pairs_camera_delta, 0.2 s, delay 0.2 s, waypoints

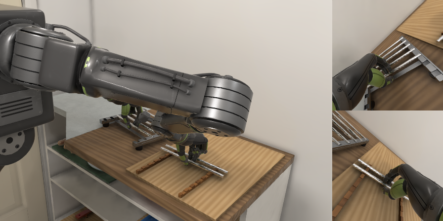R 72 151 971, 8 87 49, 65 -42 64, 14, tips 15 32 124, 23 62 126, 7 61 125, -10 40 66, -22 39 60. L -125 50 1171, 4 91 42, -77 30 -56, 13, tips 15 -33 125, 24 -61 125, 6 -61 125, -10 -40 66, -21 -39 59. Base. Camera 524, 4 -93 -37

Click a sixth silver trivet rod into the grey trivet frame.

R: position x=-1 y=+3 z=+1 rotation rx=-0.2 ry=+0.3 rz=+0.6 grip=+2 thumb thumb_x=+0 thumb_y=+1 thumb_z=+0 index index_x=+0 index_y=-1 index_z=-1 middle middle_x=+0 middle_y=+4 middle_z=+1 ring ring_x=+0 ring_y=+0 ring_z=-1 little little_x=+0 little_y=+0 little_z=+0 | L: position x=-2 y=+1 z=-2 rotation rx=-0.4 ry=-0.2 rz=+0.5 grip=+1 thumb thumb_x=+0 thumb_y=+0 thumb_z=-1 index index_x=-1 index_y=+1 index_z=+0 middle middle_x=+1 middle_y=+0 middle_z=+1 little little_x=+0 little_y=+0 little_z=+0 | base forward=+1 left=+0 turn_left=+0.0
